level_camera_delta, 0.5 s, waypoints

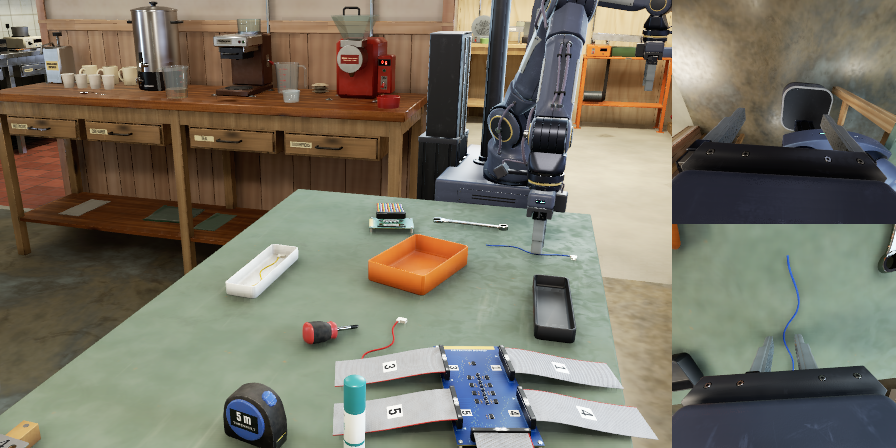R 408 472 1202, 0 100 0, 39 0 92, 30. L 907 239 1881, 0 100 0, -38 0 -92, 110. Base. Camera 496, 0 33 94, 100 0 0

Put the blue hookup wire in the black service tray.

R501513499500502500482 L500500500500500500500 B500500500
